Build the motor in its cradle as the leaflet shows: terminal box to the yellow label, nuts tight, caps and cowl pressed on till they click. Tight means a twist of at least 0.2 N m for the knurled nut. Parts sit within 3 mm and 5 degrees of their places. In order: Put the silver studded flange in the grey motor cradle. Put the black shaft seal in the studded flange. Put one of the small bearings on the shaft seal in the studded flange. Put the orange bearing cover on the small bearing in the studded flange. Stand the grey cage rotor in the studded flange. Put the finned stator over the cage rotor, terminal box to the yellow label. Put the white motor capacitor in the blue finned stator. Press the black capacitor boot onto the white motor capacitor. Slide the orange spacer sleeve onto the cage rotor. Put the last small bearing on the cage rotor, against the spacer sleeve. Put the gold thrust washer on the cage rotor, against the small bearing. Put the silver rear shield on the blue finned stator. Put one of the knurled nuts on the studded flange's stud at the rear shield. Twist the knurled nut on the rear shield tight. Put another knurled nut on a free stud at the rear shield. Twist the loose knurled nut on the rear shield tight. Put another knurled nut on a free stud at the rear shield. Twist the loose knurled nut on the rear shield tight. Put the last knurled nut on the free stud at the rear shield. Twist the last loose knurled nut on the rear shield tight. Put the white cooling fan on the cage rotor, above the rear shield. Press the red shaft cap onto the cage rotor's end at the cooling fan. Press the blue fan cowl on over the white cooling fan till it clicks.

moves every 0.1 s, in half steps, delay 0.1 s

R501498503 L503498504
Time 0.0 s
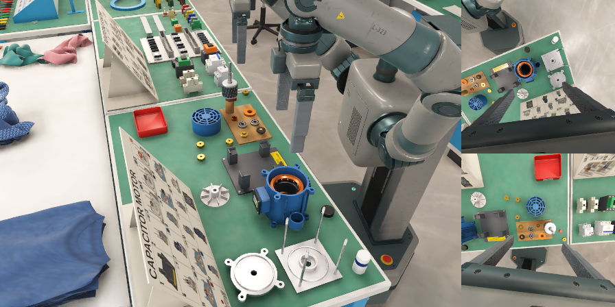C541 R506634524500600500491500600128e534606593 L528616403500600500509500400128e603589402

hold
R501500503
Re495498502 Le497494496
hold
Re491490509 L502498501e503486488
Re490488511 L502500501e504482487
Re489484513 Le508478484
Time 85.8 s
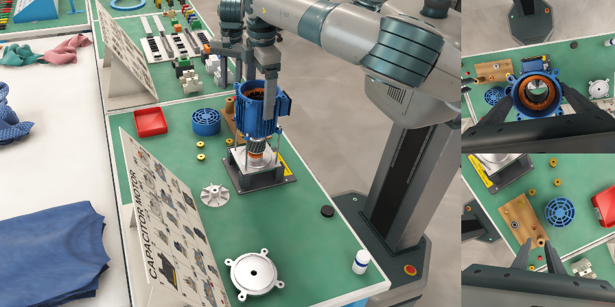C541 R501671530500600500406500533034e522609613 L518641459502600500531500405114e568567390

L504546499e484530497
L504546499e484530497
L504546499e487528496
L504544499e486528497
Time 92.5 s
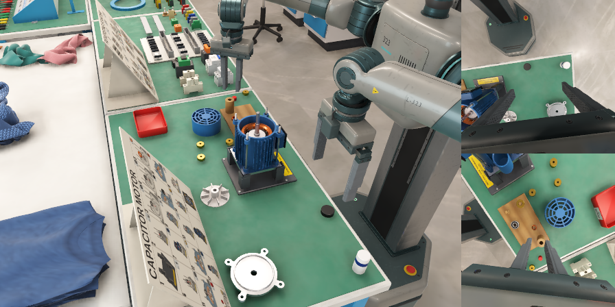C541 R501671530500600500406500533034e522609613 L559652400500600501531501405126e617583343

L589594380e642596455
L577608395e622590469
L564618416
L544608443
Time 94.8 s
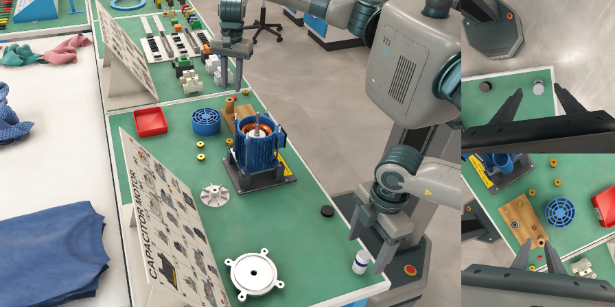C541 R501671530500600500406500533034e522609613 L576687376500600500531500405084e649609333

hold
hold
hold
hold
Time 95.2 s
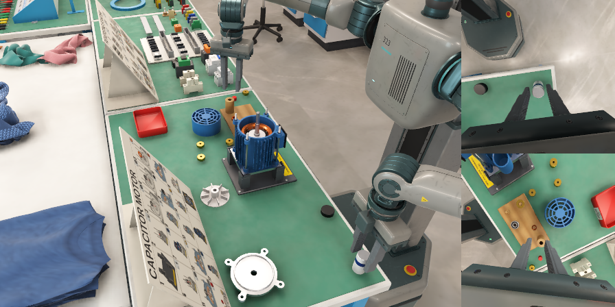C541 R501671530500600500406500533034e522609613 L576690376500600500531500405044e648610333

L501500503500500500479
hold
hold
hold
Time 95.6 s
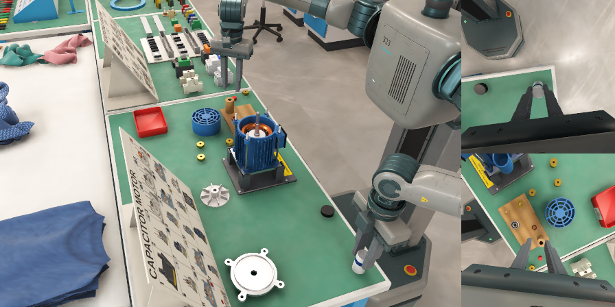C541 R501671530500600500406500533034e522609613 L576691376500600500531500405029e648610333

L502498501500500500493
L502498501500500500504
L502494501
L501478503
L498456506
L489422520500504500500e480464504
L478392539500508500500
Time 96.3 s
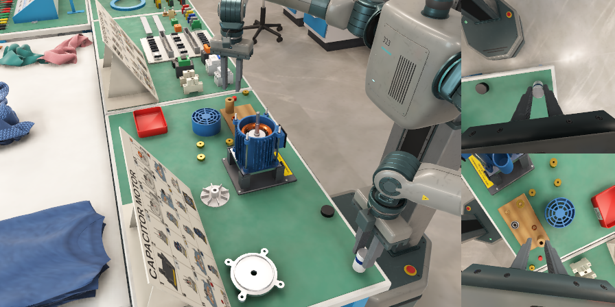C541 R501671530500600500406500533034e522609613 L576688376500600500531500405029e648609333

L461376565500522500500
L447372588500534500500
L437378606501548498500
L428388619501556498500e361406542
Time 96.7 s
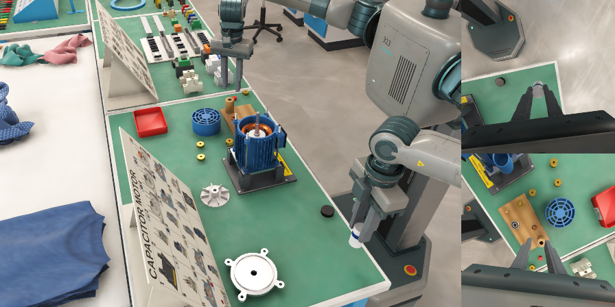C541 R501671530500600500406500533034e522609613 L571671384499600500523500403029e640600334

L426398627500564500500
L421406634500568500500
L420414638500572500500
L418420639500574500500e355430586
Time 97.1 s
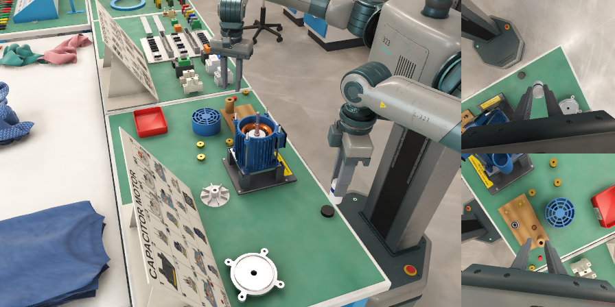C541 R501671530500600500406500533034e522609613 L559655402500600500491500400029e618586342

L415426640502576501500e360438597
L414428642502576501500
L414434644502576501500
L413438646501576503500
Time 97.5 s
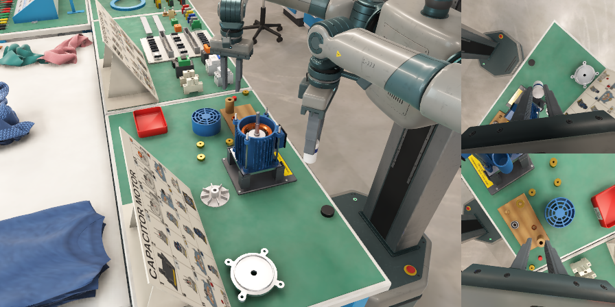C541 R501671530500600500406500533034e522608613 L545643424501600500452500412029e596575356

L413446648501574503500e378476626
L410454649501570503500e384482632
L410468649501564503500e390492638
L411486647501558503500e396506640
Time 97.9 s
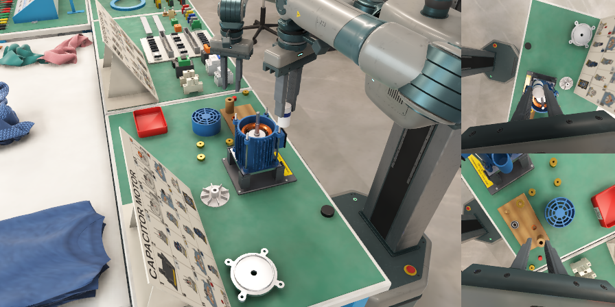C541 R501671530500600500406500533034e522608613 L531634447501600500421500438029e576571376

L416512637501550503500e408520631
L427538619501538503500
L444570593501524503500
L459596566
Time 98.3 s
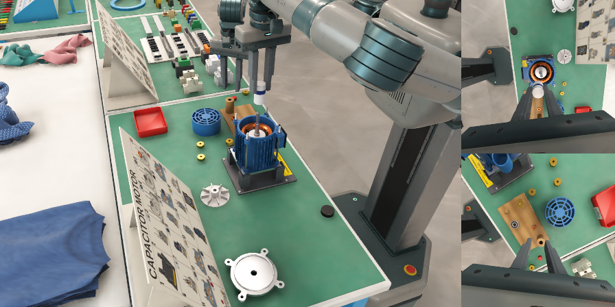C541 R501671530500600500406500533034e522609613 L518634469501600500407501464029e561572397

L475610538e460562531
L488612517
L498600506
L502582501
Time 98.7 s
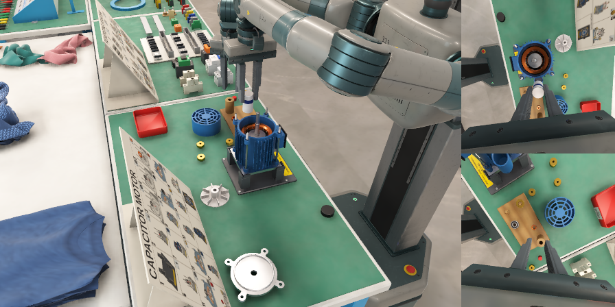C541 R501671530500600500406500533034e522609613 L512649478500600500405500469029e554581404

L503554499
L503530499500500500500
hold
hold
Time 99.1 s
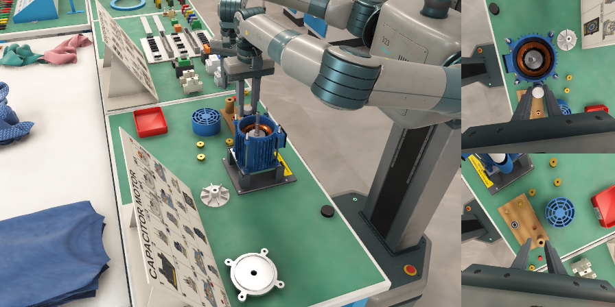C541 R501671530500600500406500533034e522609613 L512660478500600500405500468029e552587403

hold
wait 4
L506498496
hold
hold
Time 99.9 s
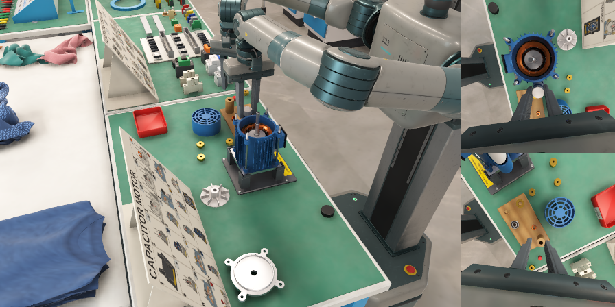C541 R501671530500600500406500533034e522609613 L512661478500600500405500469029e552587403

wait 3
L501498498
L501500498
L501504498
L503508499
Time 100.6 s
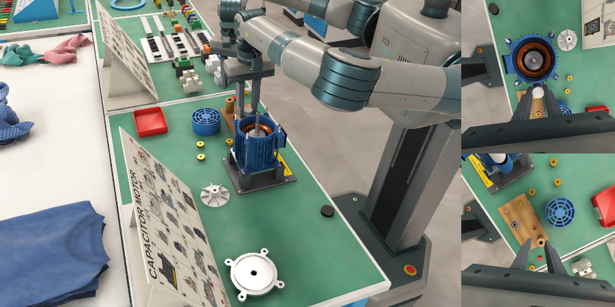C541 R501671530500600500406500533034e522609613 L512661478500600500405500469029e552587403

L503510499
L503512499
L503512499
L503512499
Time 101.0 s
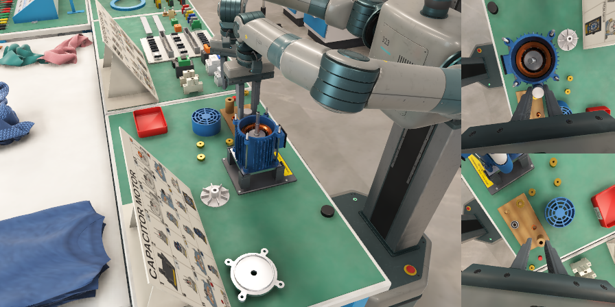C541 R501671530500600500406500533034e522609613 L512663478500600500405500468029e552588403

L503512499
L503512499
L503512499
L503512499
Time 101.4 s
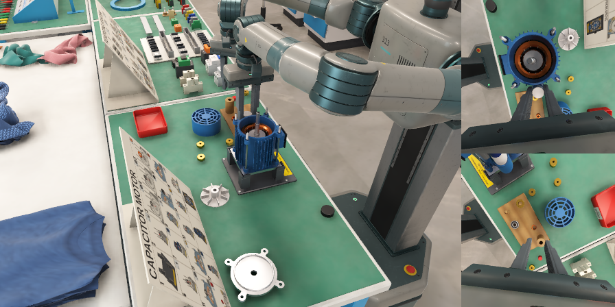C541 R501671530500600500406500533034e522609613 L512665478500600500405500468029e552590403

L503512499
L503512499
L503512499e498506499
L503512499e498506499
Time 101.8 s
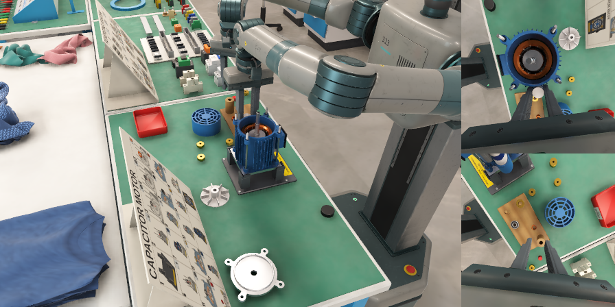C541 R501671530500600500406500533034e522609613 L512667478500600500405500468029e551591403

L503512499e498506499
L503512499e498510499
L503498499
hold
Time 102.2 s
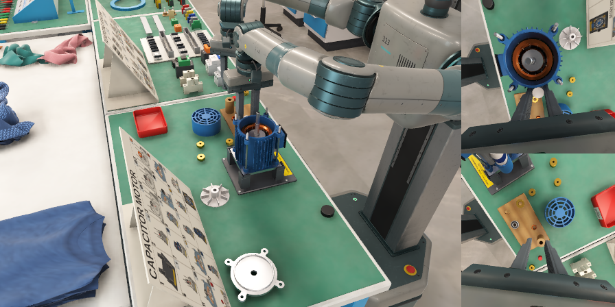C541 R501671530500600500406500533034e522608613 L512669478500600500405500468029e551591403

hold
hold
hold
hold
L503498499500500500521
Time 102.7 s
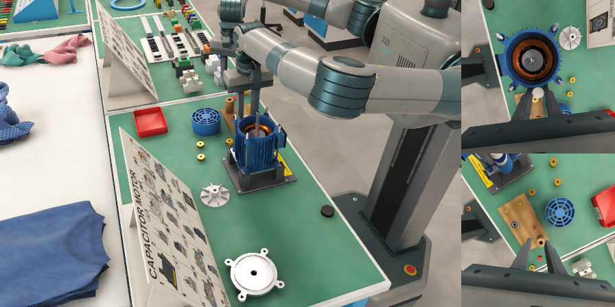C541 R501671530500600500406500533034e522609613 L512669478500600500405500468029e551591403

hold
hold
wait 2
L503494499
L503492499
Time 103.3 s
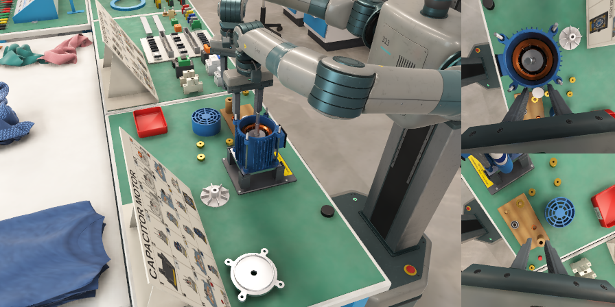C541 R501671530500600500406500533034e522608613 L512669478500600500405500468050e551591403

L503476499
L504458499502500501500
L505424497
L506390496
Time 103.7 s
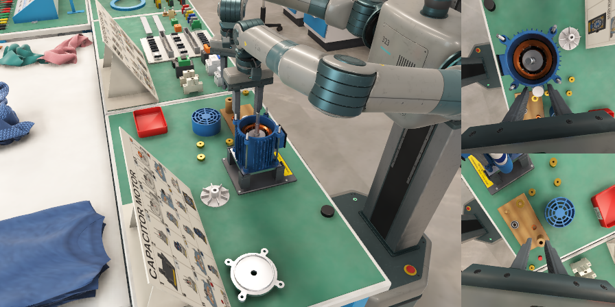C541 R501671530500600500406500533034e522608613 L512666478500600500405500469050e552590403

L509360491e525426502
L515344486e531416502
L525350477
L534372467
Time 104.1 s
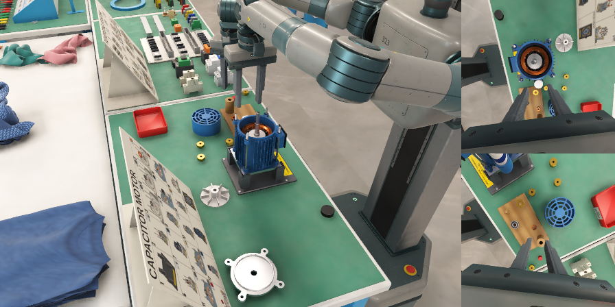C541 R501671530500600500406500533034e522608613 L513647477500600501405500468050e555580402

L542412457
L549454449
L560498436
L575532422e542514413
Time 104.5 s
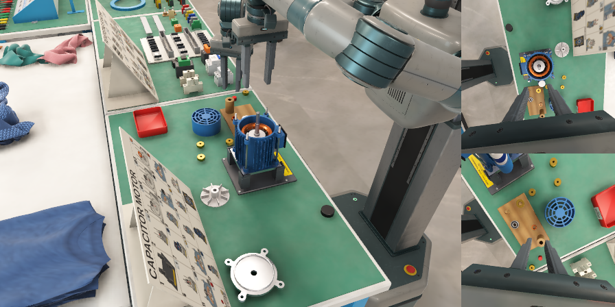C541 R501671530500600500406500533034e522608613 L518631471500600501405500468050e561572397

L588558407498500499500e552526395
L598572396e561536386
L604580391e569546382
L607582388e578554381
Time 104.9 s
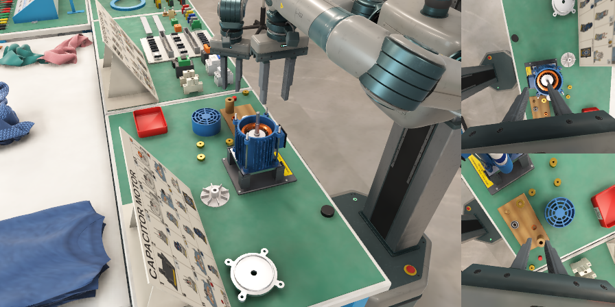C541 R501671530500600499406500533034e522608613 L530638458499600500405499468050e569574382

L607584388e586558383
L608584386e593562386
L604584389e599564392
L603584393e605566400
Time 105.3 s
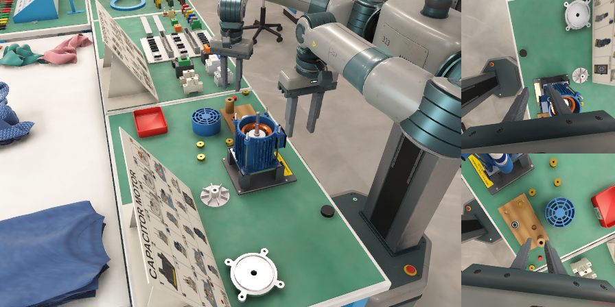C541 R501671530500600499406500533034e522609613 L546651441499600500405499469050e582582363

L593596405
L580612419
L561626438
L542636457
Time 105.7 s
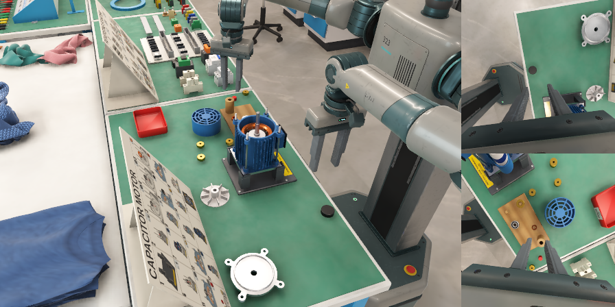C541 R501671530500600500406500533034e522609613 L560666425499600500405500469050e598594348

L527626475
L517604487e503562492
L510570495
L505538497
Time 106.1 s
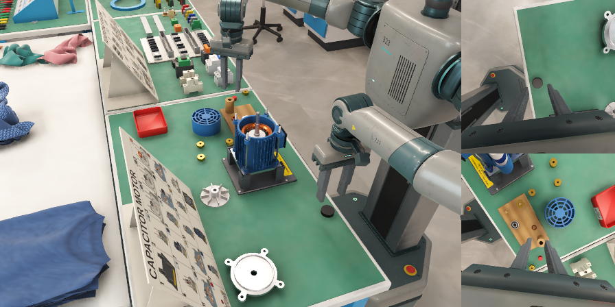C541 R501671530500600500406500533034e522609613 L565686419500600500405500469050e602607344

hold
hold
hold
hold
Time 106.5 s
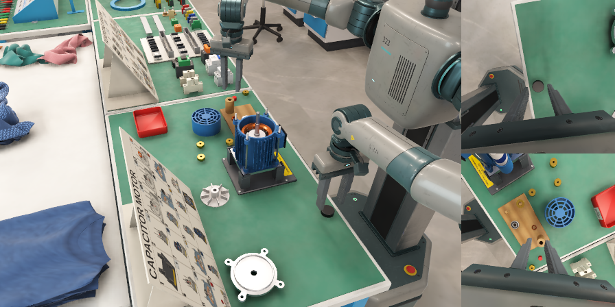C541 R501671530500600500406500533034e522609613 L566691419500600500405500469050e602609343

hold
hold
hold
L501500503
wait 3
L502502501
L502518501
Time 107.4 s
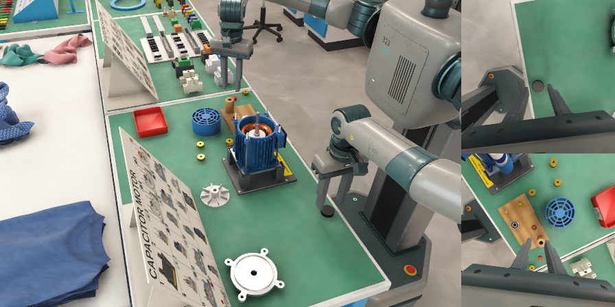C541 R501671530500600500406500533034e522609613 L566691419500600500405500469050e602610344

L502536501
L502544501
L502542501
L504528501
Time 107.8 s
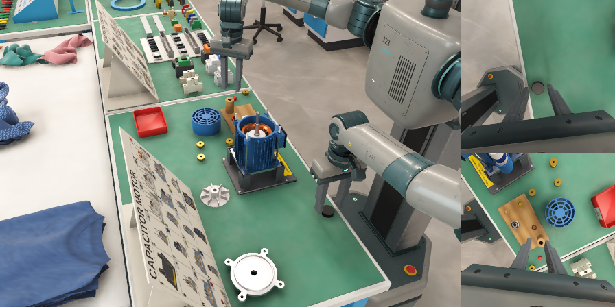C541 R501671530500600500406500533034e522609613 L566696419500600500405500469050e601612344

hold
L502504501
hold
hold
L502500501500500500460
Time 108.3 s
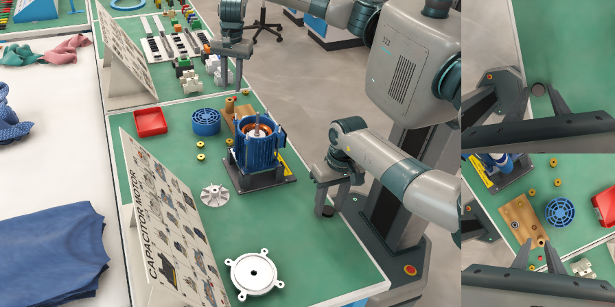C541 R501671530500600500406500533034e522609613 L566699419500600500405500469050e601615344

L502498501500500500460
L502498501500500500462
hold
hold
hold
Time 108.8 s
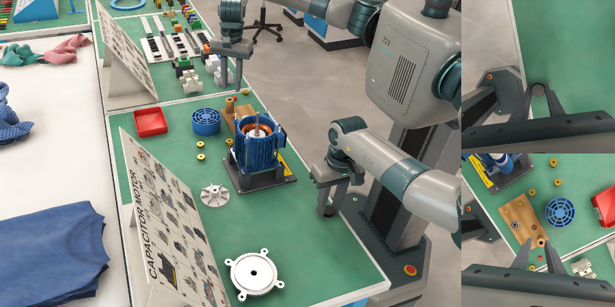C541 R501671530500600500406500533034e522609613 L566699419500600500405500469035e601615344

L500494500
L502476501
L499452502
L498412506
L492378510
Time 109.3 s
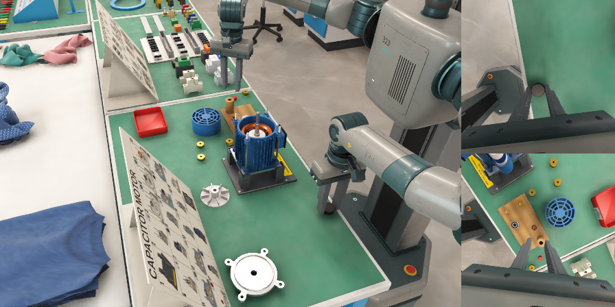C541 R501671530500600500406500533034e522609613 L566695419500600500405500469035e601613344

L482350521e487400519
L472336535
L457336553
L441342569
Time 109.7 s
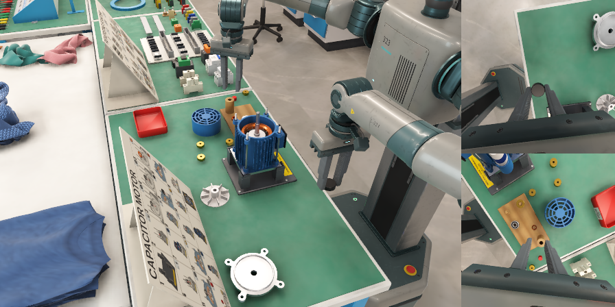C541 R501671530500600500406500533034e522608613 L562673423500600500405500468035e600600346

L425358587
L411376601
L401398614e395426612
L392416622
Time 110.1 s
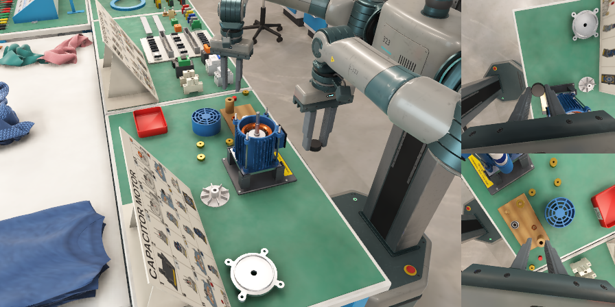C541 R501671530500600500406500533034e522608613 L550651436501600500405500469035e588585357

L385434628
L382450631
L382470633e402482640
L382490631
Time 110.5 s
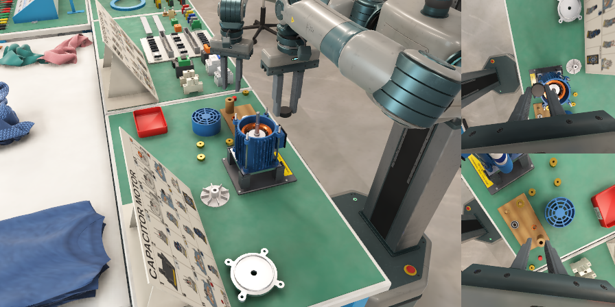C541 R501671530500600500406500533034e522608613 L532640456501600500405501469035e572576377

L396520617
L413548597
L437580568
L459602541e458558543
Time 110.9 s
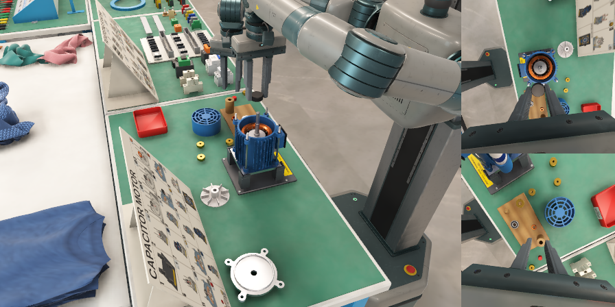C541 R501671531500600500406500533034e522608613 L516643474501600500405501469035e558577398

L478604520
L491588508
L499558502
L502532501
